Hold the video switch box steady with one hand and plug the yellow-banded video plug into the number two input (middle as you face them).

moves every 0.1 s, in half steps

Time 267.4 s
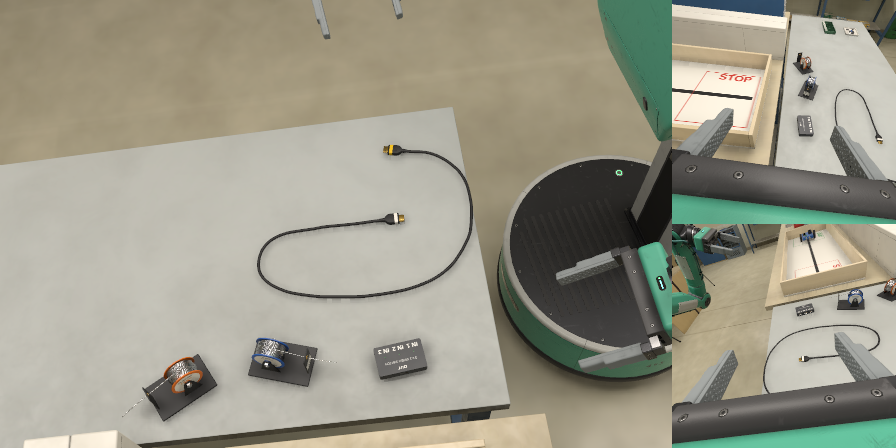C560 R490734472520536409402511483110e522786562 L552730340411545489492509599110e649782326

R502498504 L502498504
R497502497500506500500
R487508490502514499500
R478514481504522498500
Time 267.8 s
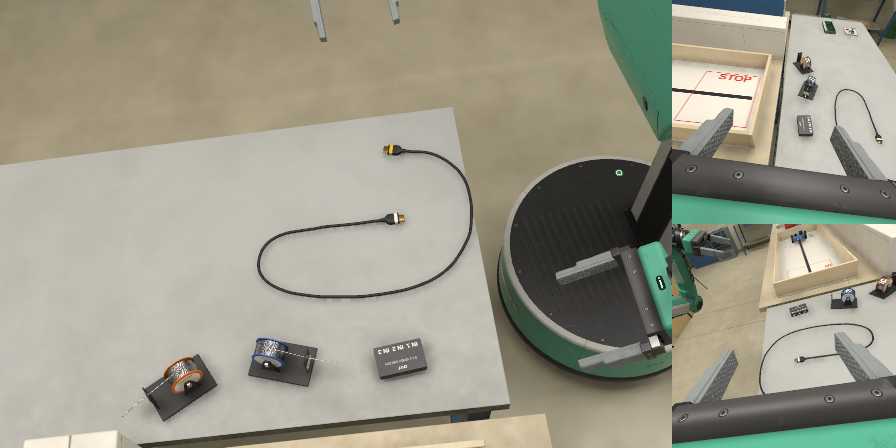C560 R487735470514537408401511490110e522786562 L552730340411545489492509599110e649782326

R469520474505530498500
R467526471505536498500 L503498501
R468528473505536498500
R471530474505536498500
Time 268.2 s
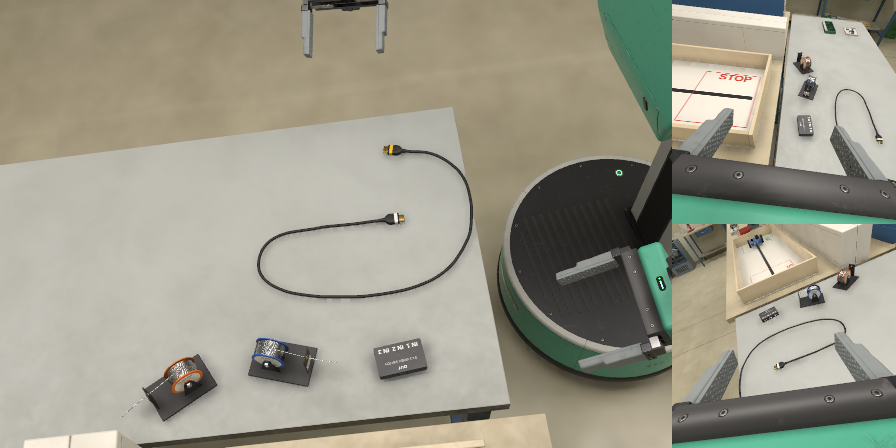C560 R480742464491541409402513516110e523787563 L552730340411545489492509599110e649782326

R473534473505538498500
R478536475505538498500e507518486
R483536477505536498500
R488540479505536498500
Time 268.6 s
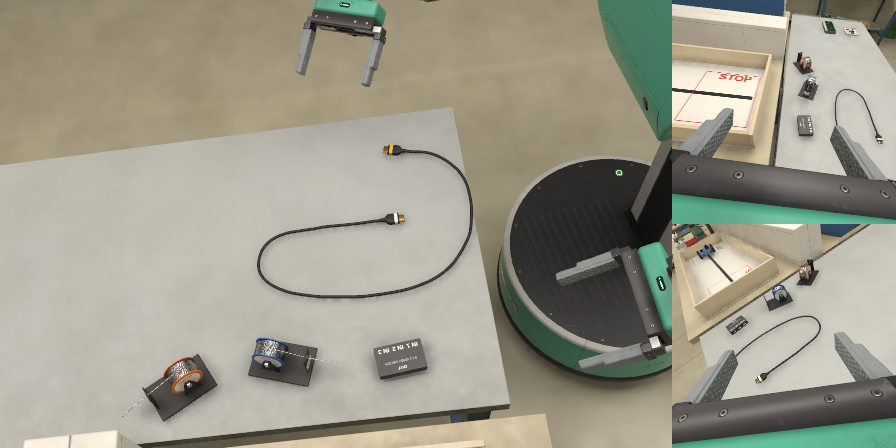C560 R475750458467546417411514543110e524790560 L552730340411545489492509599110e649782326

R495544483505536498460
R501544487505536498460
R504544489505538498460
R510544493505538496460
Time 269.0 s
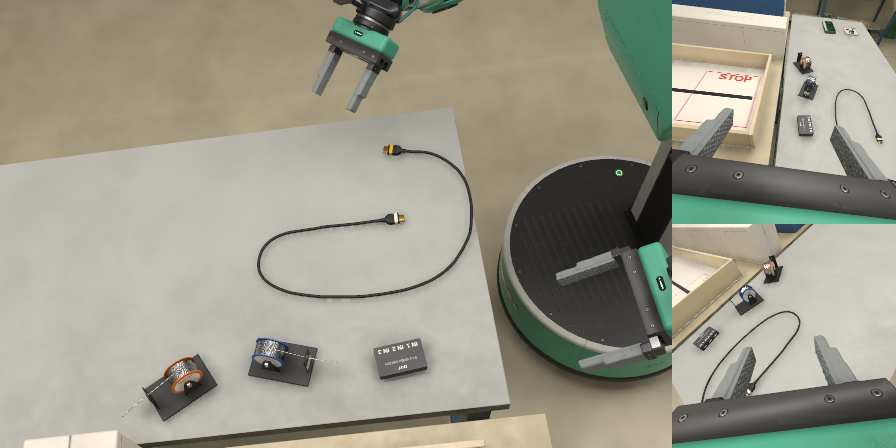C560 R475760454447550432427513567057e526795556 L552730340411545489492509599110e649782326

R514544496505536498475
R518544501507536497500
R522542501507536497500
R526540504507536497500e504512474
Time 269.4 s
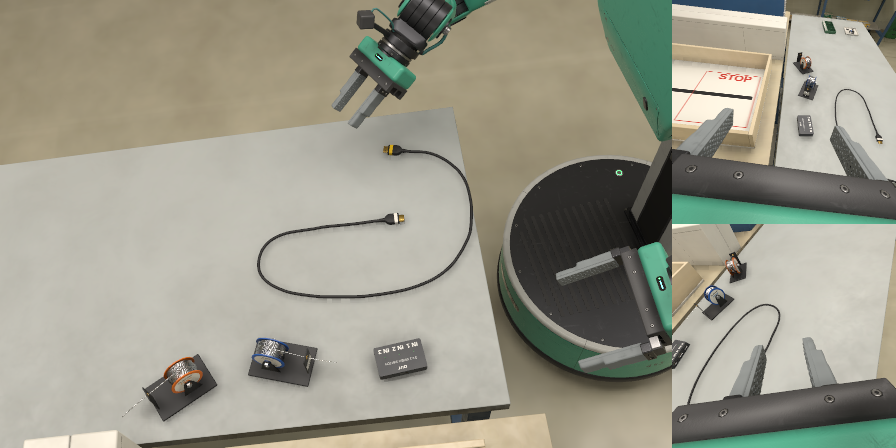C560 R479770454432555451448511585042e529800550 L552730340411545489492509599110e649782326

R528540505506536495500e485482496
R532538508506536495500e456436519
R533536510505536498500e441404524
R532538514507536497500e444406507
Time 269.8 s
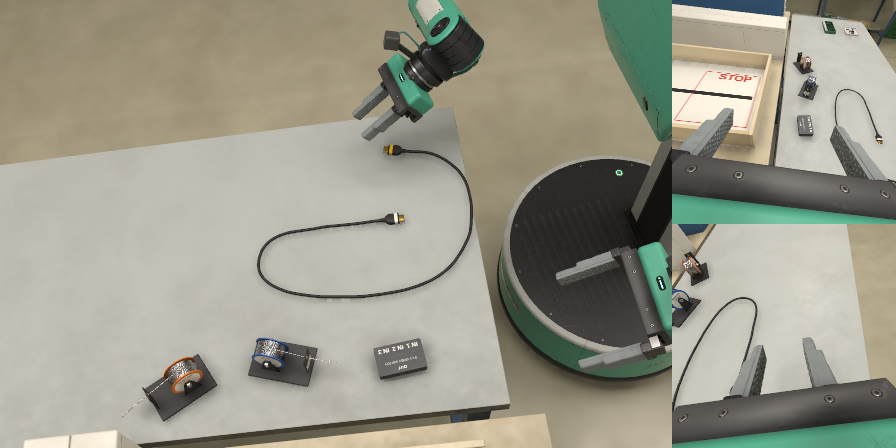C560 R486779455423558474473507596042e522789552 L552730340411545489492509599110e649782326

R534538513506536495500e458426484
R537536514506536495500e471452465
R537532514506536495500e481470456
R542532510505534496500e469432455
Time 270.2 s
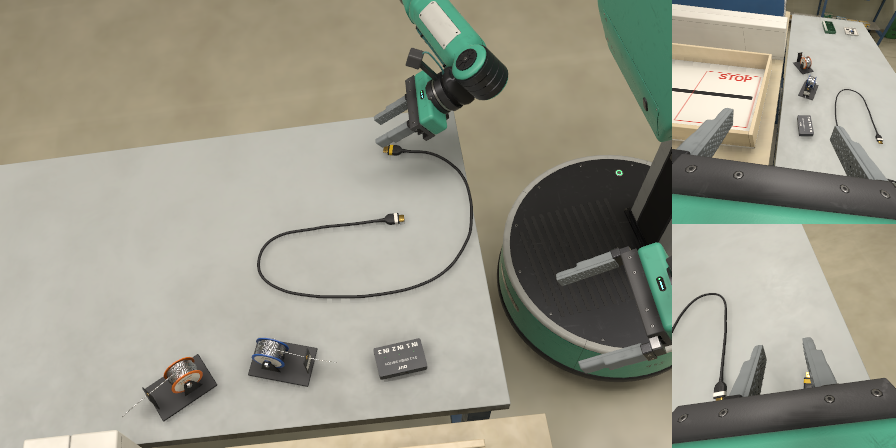C560 R494787458420561499501503600042e515777546 L552730340411545489492509599110e649782326

R545534508505530496500e452360456
R540532517505524496500e462354458
R537528519503514497500e481408471
R532522512e495464483
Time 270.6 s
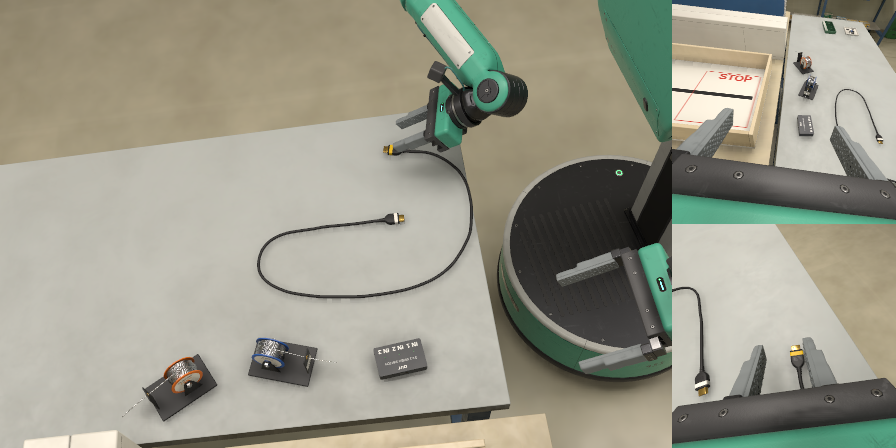C560 R502794460421561512515500599042e507752538 L553730340411545489492509599110e649782326

R518512507
hold
hold
hold
hold
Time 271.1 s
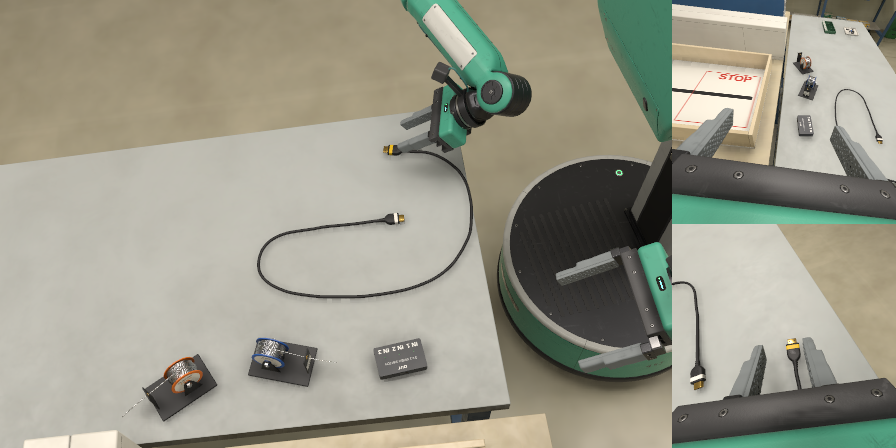C560 R503794460422562511515500599042e507751538 L552730340411545489492509599110e649782325

R501498502
hold
R502498504
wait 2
R494508505e499488503
R487520510500502500500e497472503
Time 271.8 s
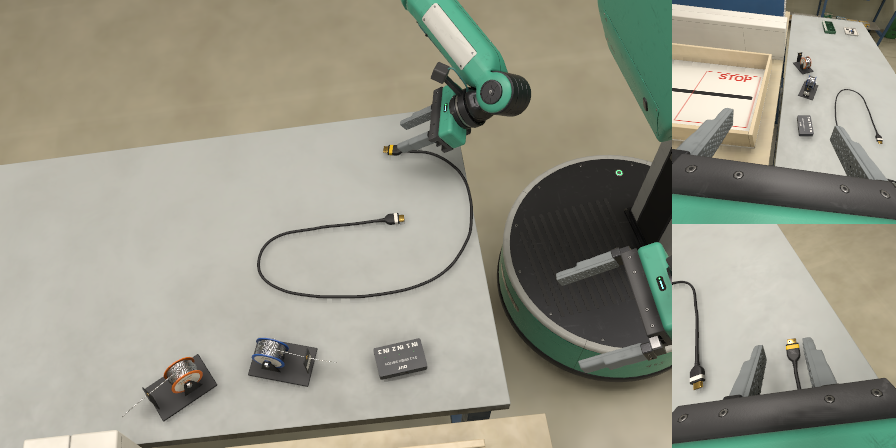C560 R502795461422562511515500599042e507750538 L552730340411545489492509599110e649782326

R482534513e497464499
R482544513e498460495
R487542510e499464487
R494534507e499474487
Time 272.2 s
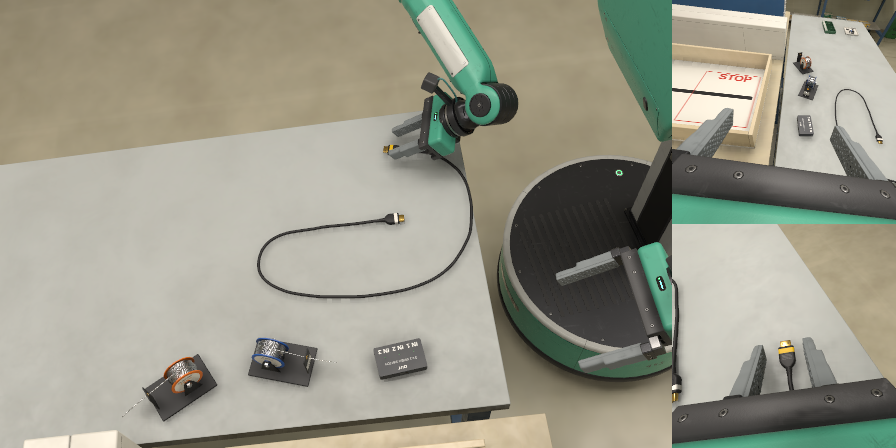C560 R498804463422561512516500599042e506742537 L552730340411545489492509599110e649782326

R499524503502500499500e499480483
R501512502e500484485
hold
R502500504
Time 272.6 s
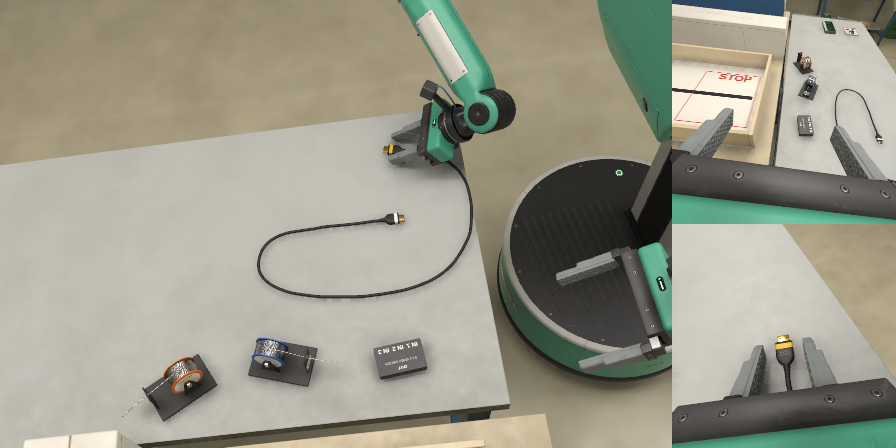C560 R498808463422561513516499599042e506739535 L552730340411545489492509599110e649782325

hold
hold
R499500503497500499500e501492497
R498500501497500499460e500484496
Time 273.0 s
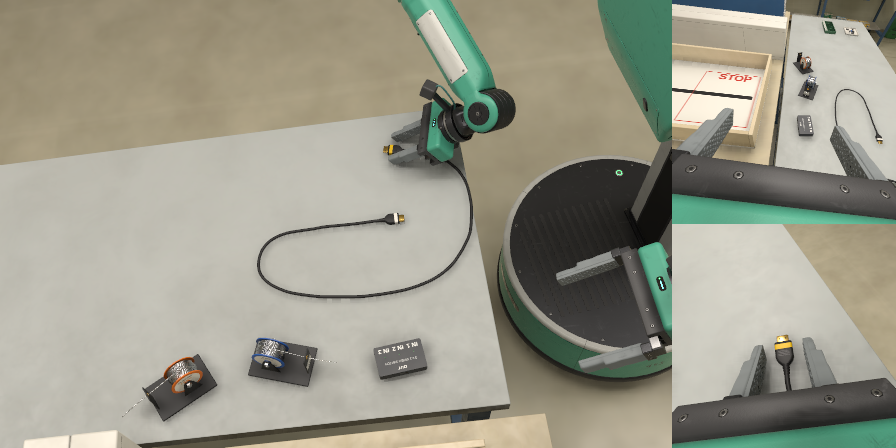C560 R498808463422562512516500599042e506738535 L553730340411545489492509599110e649782325

R498500501500500500460e500492496
R501500502500500500460e500496496
R500500500
hold
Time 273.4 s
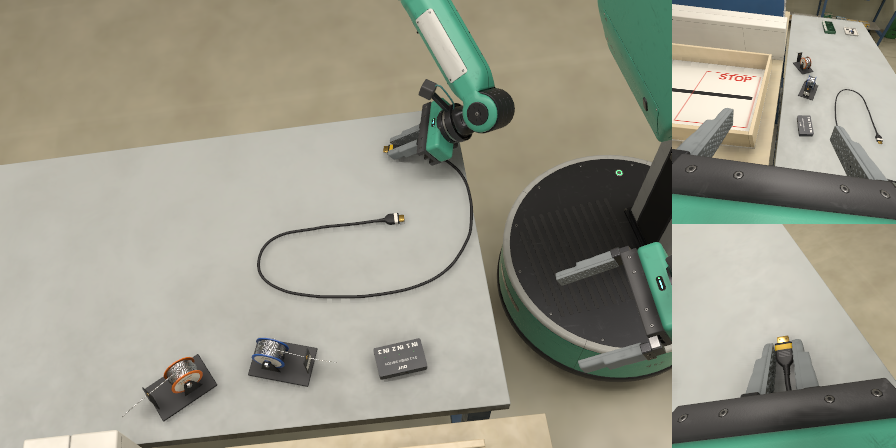C560 R498808463422562513516500599019e506736534 L552730340411545489492509599110e649782326

hold
hold
R503480497e500472496 L492504501
R501458488500496500500e502444490 L481512502
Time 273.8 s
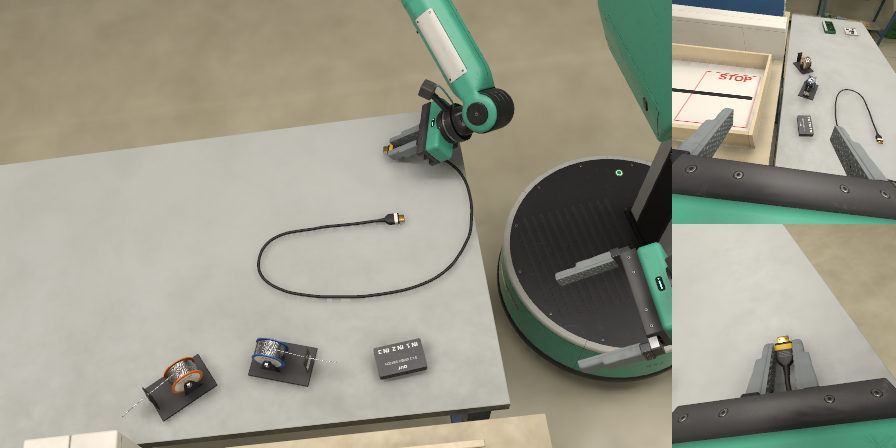C560 R498807463422562512516500599019e506734533 L552731340411545489492509599110e649782325

R499452474500484500500e505442491 L474518501501498497500
R498460461500470500500e504454500 L470524500503496497500
R497468453500464500500 L464530503
R495474450498464501500 L464532503501498497500
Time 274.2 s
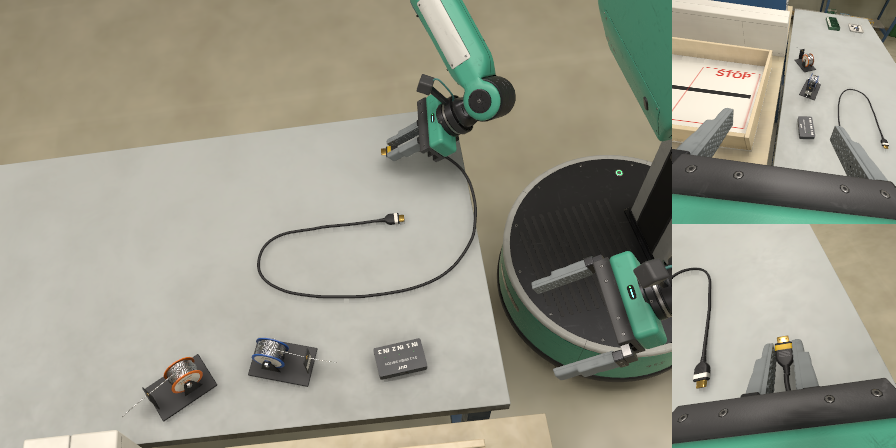C560 R497798455421562498497500600019e507723533 L544736340412546488490507599110e650781325

R495480445498464501500 L465532505501498497500
R495482445500464500500 L468530506501498497500
R497484444500464500500e503480503 L468532508503498497500
R497488444498464501500e503486501 L468534508
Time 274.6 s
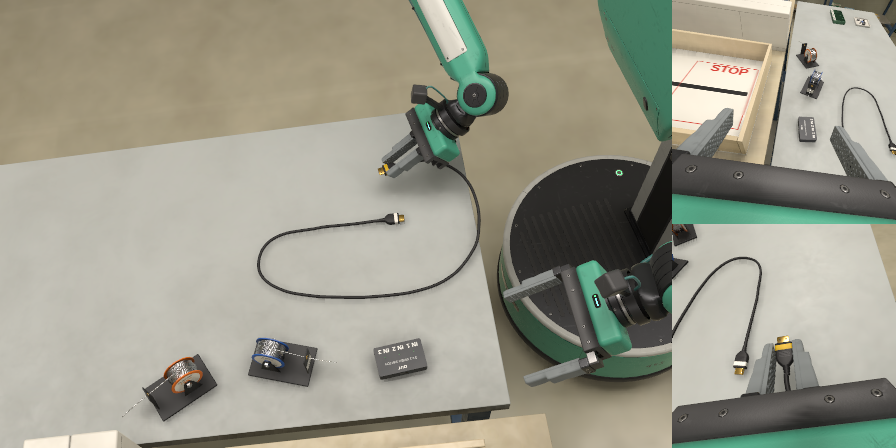C560 R495794442425562477471500596019e508719533 L536744341414549487489506599110e649779324

R499490444498464501500 L471534509502498499500
R499492444500464500500e497512508 L472534510501498497500
R497494444500464500500e497512508 L473536512503498497500
R498496446498464501500e499506503 L473536512e495484494
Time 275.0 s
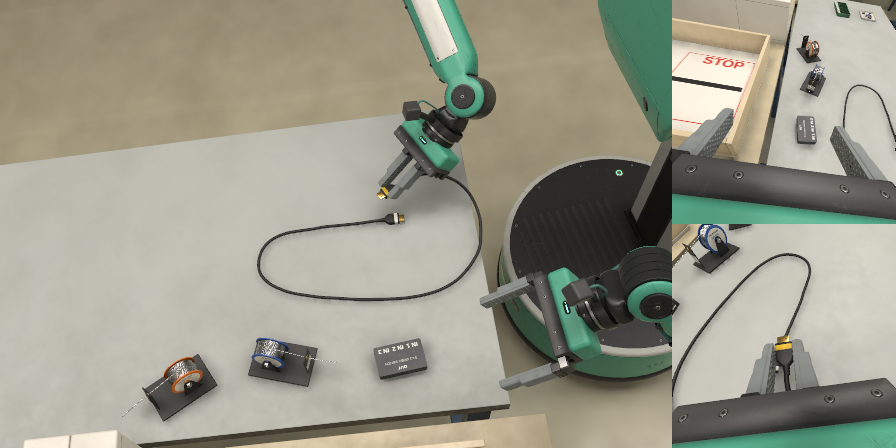C560 R494793429434562458446500584019e508720534 L529753342415551487488505599110e648777323

R500496445498464501500e500500496 L474534511502498499500
R502496445498464501500e500498491 L477536512501496497460
R502496445499464498500 L478538514503498497460
R500498445499464498500 L477538517503498497460
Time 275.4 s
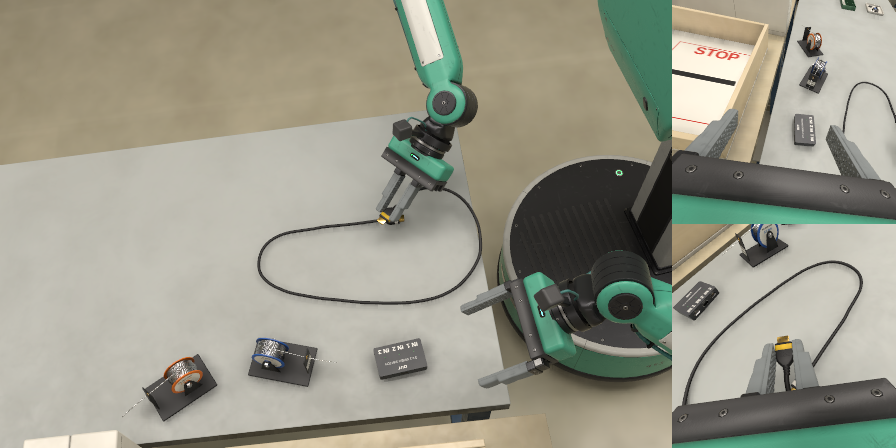C560 R494793416448562441425500567019e508719532 L524761344416553486486504599089e646774322

R500500445500464500500 L479540518501498497479
R502500446500464500500e506486469 L480538520501498497500
R502500446500464500500e509476461 L482538519
R503500448500464500500e512472453 L484538518502498499500
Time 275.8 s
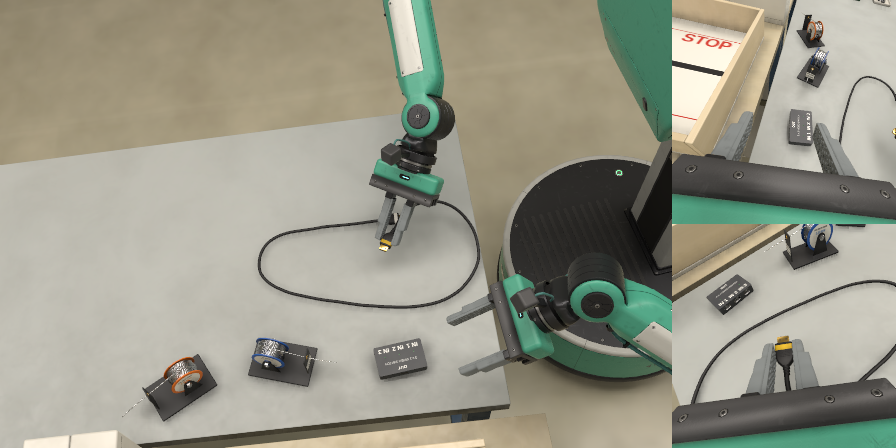C560 R493793404466562429410500544019e509716525 L519770348418555485484503599068e642777322

R503502448500464500500e519462439 L485540520503498497500
R504504450499464498500e529452422 L484540523503498497500
R503504448497464499500 L486540522501498497500
R503504448498466501500 L488540523501498497500
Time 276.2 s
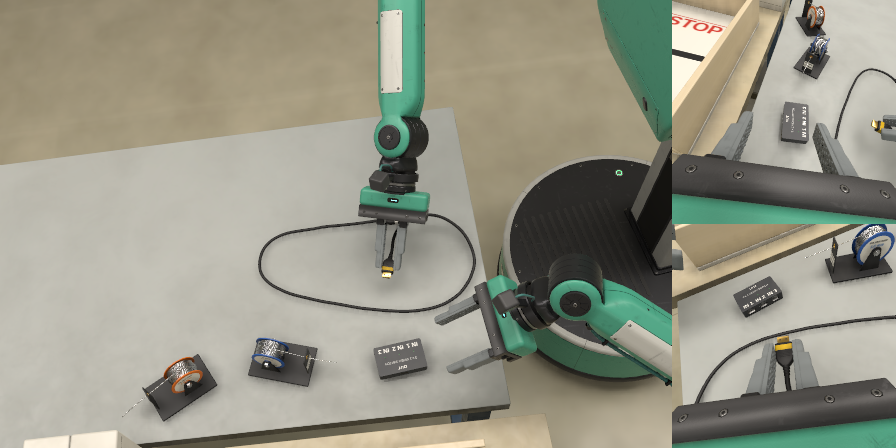C560 R493794392487561422402501518019e515707510 L515780352419557485482502598068e637784325

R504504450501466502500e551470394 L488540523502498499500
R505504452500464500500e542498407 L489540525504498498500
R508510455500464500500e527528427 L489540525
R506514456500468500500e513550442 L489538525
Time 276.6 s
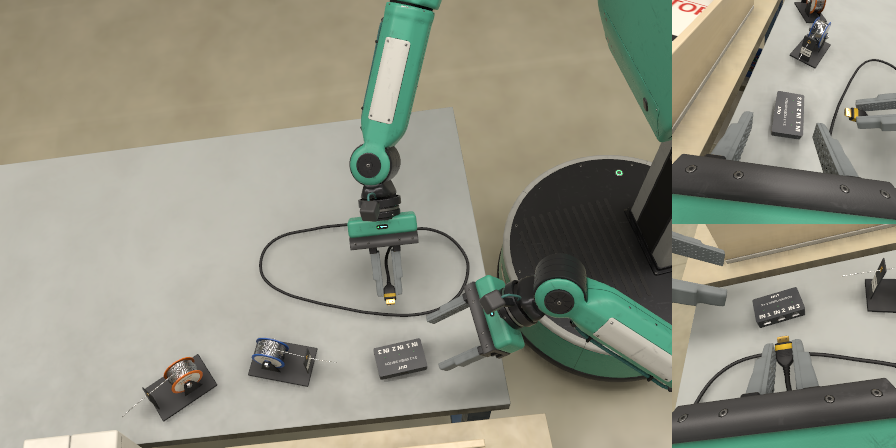C560 R494796380507561421400500491019e523705491 L512789356420558485481500598068e634791329

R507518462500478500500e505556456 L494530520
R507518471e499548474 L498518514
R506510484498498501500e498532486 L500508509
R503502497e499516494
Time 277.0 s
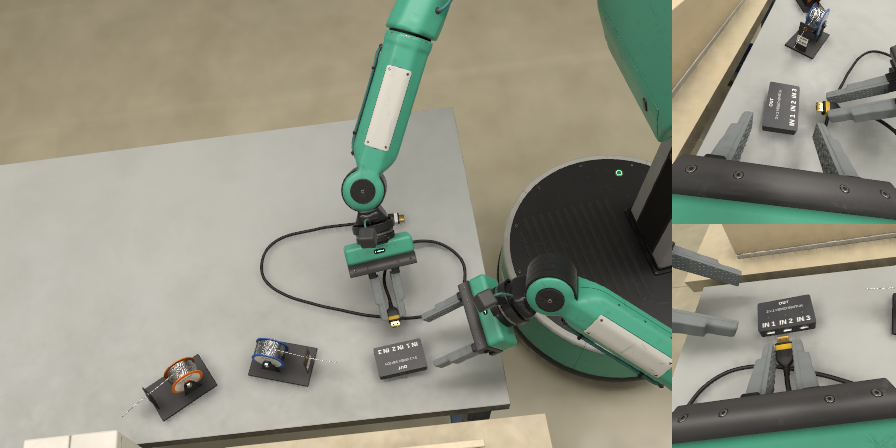C560 R495800373516561422402500481019e524714485 L511795359420558485481500598068e633795332

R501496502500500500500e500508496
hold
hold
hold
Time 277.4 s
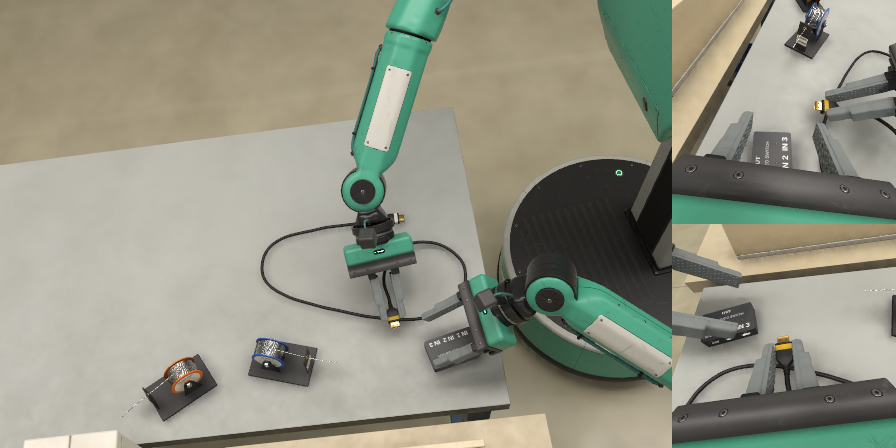C560 R495800373516561423402500480019e523714485 L511795359420558485481500598068e633795332

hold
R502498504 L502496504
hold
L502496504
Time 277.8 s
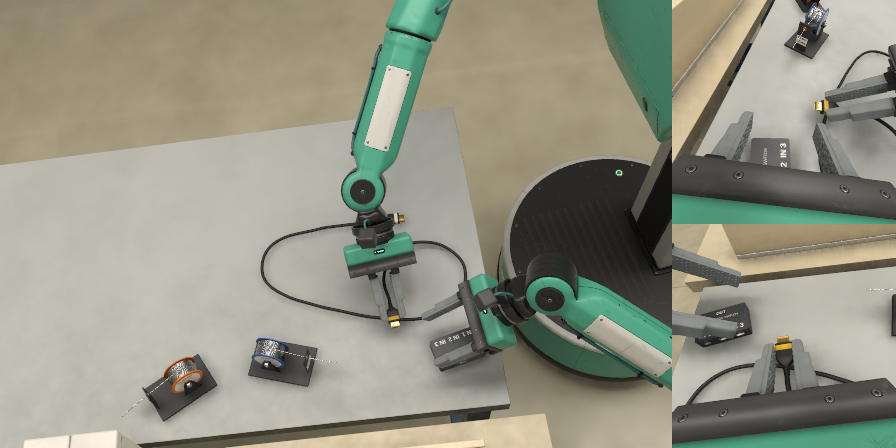C560 R495800373516561422402500480019e523714485 L511794359420559485481500598068e633795332

R502498504
hold
hold
R516496506500498500500 L518496505501496497500
R532496508500494500500 L537496510501492493500
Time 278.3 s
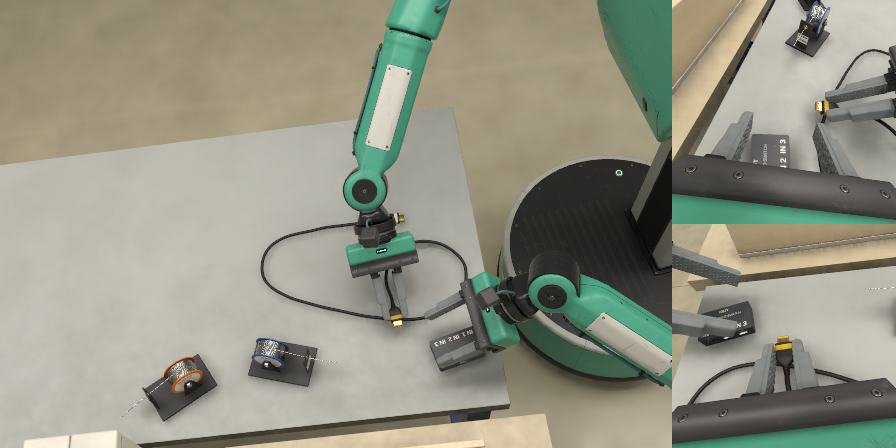C560 R497800374517561423402500479019e523714485 L513794360422560483479500598068e634795332

R547494512500490500500 L556498512500490491500
R558496513500488500500 L566498515502490490500
R563496514500488500500 L570498515502488490500
R559496515500490500500 L568498516502488490500e526482490
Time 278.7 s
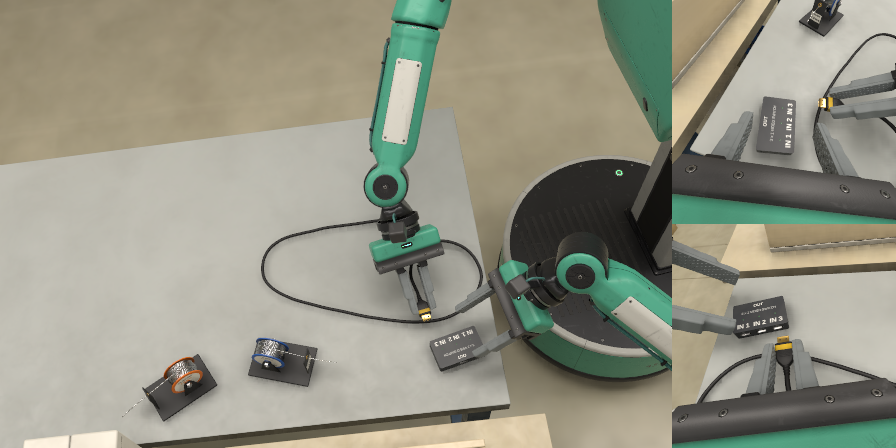C560 R509799376523561424404500471019e523710488 L527794363427565478471500596068e640793331

R545496513500492500500 L554498513502490490500e518484492
R533498510500494500500 L537496510501492493500
R518498505500496500500 L519498504
hold
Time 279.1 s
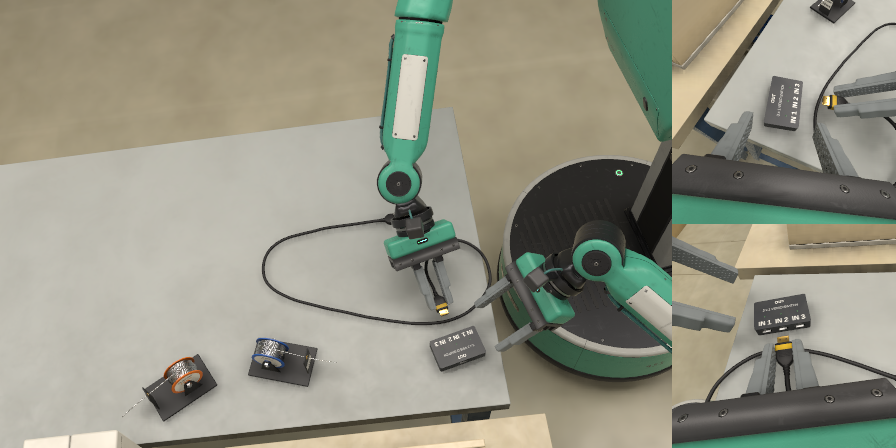C560 R515799377525561425405500468019e523708489 L534794364431568476467500594068e643791329

R503498501
hold
hold
hold
R503502497 L494506501
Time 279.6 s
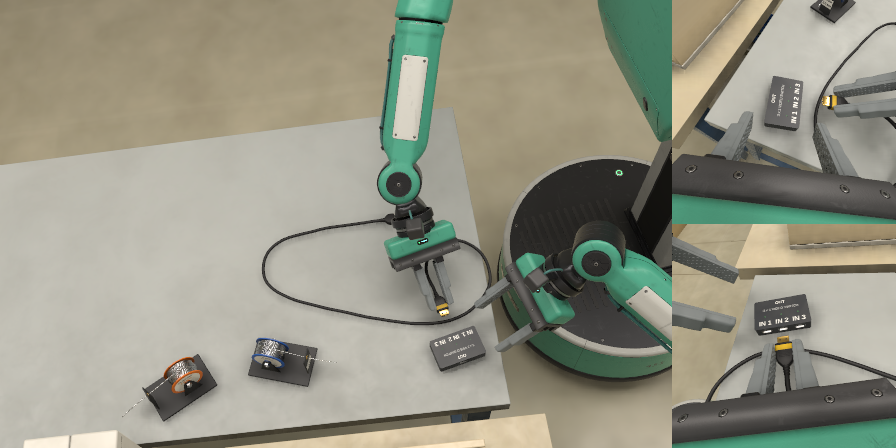C560 R515799377525562425405500468019e523708489 L534794364431568476467500594068e643790329

R505506491 L486516498
R507514486 L483528497500502500500
R507518486 L483534497
R508518488498498501500 L488536499
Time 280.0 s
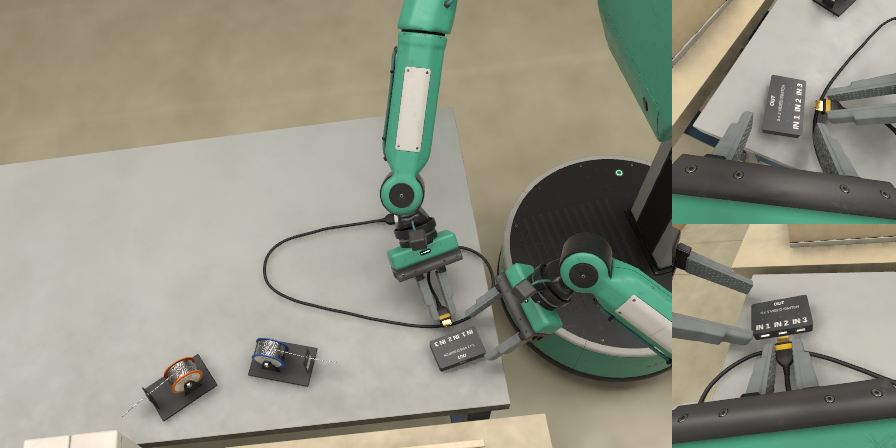C560 R516803374526561425405500468019e524711486 L530801363431568476468500595068e643793331

R506516493 L494530501
R504512498 L498522501501500502500
R502506499 L501514502
R503502501 L503506503
